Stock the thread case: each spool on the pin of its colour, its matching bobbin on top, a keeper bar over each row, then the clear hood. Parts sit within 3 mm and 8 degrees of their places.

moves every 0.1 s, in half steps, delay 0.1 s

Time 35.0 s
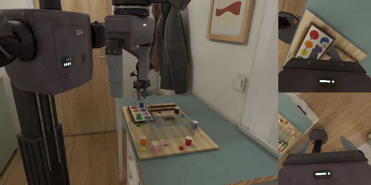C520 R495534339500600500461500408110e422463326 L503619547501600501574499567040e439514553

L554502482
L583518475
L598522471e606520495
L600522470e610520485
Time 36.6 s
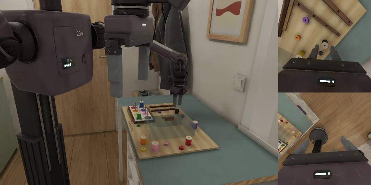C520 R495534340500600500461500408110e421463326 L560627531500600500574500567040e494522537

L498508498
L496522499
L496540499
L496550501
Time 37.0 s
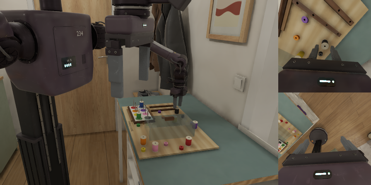C520 R496534339500600500461500408110e421463326 L560631531500600500574500567040e496523536

L496538499
L498518500
L498504498
L496498499
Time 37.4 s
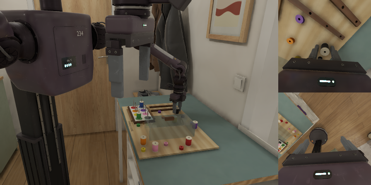C520 R496534340500600500461500408110e421463326 L560638531500600500574500567040e498526534

hold
L498498500500500500460
hold
hold
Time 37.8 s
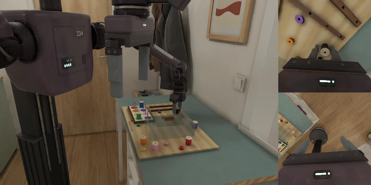C520 R496534339500600500461500408110e421463326 L560638531500600500574500567040e498526534

hold
hold
L496498499
hold
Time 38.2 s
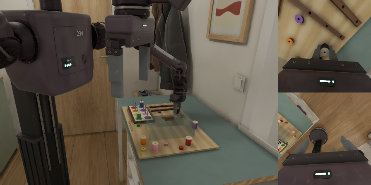C520 R496534339500600500461500408110e421463326 L560638531500600500574500567026e498526534

hold
L496470497
L491444494
L468434487
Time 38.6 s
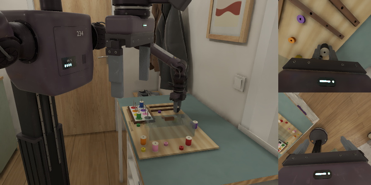C520 R496534339500600500461500408110e421463326 L559632531500600500574500567026e495524536

L441438474
L421452463
L406468454
L400476452
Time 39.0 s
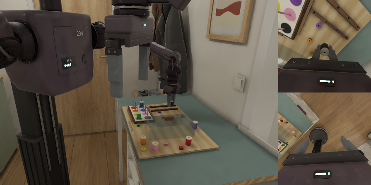C520 R495534340500600500461500408110e421463326 L543622523500600501574499567026e481519546

L400478452
Re508500503 L402474452e438500522
L404472454e438504520
L416482458
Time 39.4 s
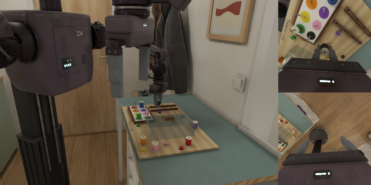C520 R496534339500600500461500408110e422463326 L522616513501600501574499567026e466519552

L432492467
L457498479
L478500488
L490502496
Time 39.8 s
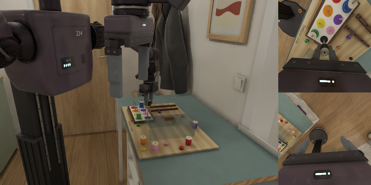C520 R496534339500600500461500408110e422463326 L512616508500600501574500567026e461518553

hold
hold
hold
L498506500
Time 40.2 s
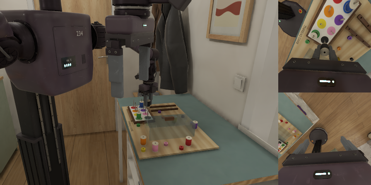C520 R496534340500600500461500408110e422463326 L512616508500600500574500567026e461518553

L498516500
L500520498
L498518498498500498500
L498510500
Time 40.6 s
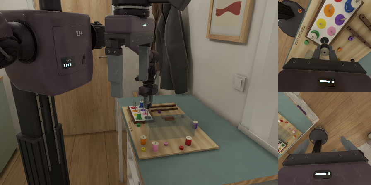C520 R496534339500600500461500408110e422463326 L512620508500600500574500567026e463518552

L496502499
hold
hold
L498520500
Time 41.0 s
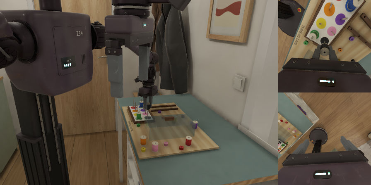C520 R496534339500600500461500408110e422463326 L512621508501600500574500567026e462518552

L498542500502500502500
L498554500
L498554500
L498538500
